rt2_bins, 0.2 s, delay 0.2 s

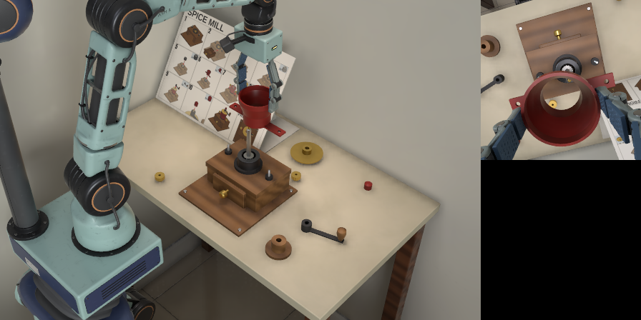R 473 -34 299, 0 -1 -100, -1 100 -1, 89. Base. Camera -498 -915 1240, 54 52 -66, 70 -72 0

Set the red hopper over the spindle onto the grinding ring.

0 128 128 99 128 128 128 108 128 128 128
